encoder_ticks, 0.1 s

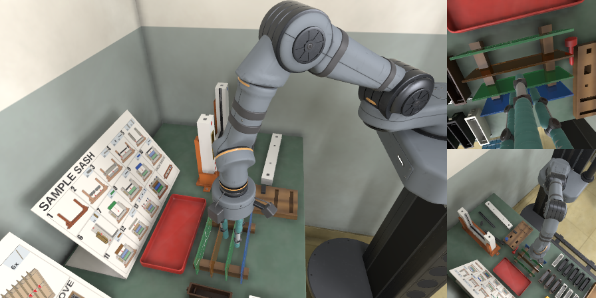R joints -20 -6 55 108 -6 19 -5, 531 206 832, 0 0 -100, 44 -90 1, 31. Torso joints 825. Base. Camera 478 600 1468, 14 -76 -64, -99 -15 -3
1824,1982,2671,3281,1981,2269,1995,31,825,0,0,2048

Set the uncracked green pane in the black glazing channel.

1825,1982,2684,3278,1986,2253,1997,31,825,0,0,2048
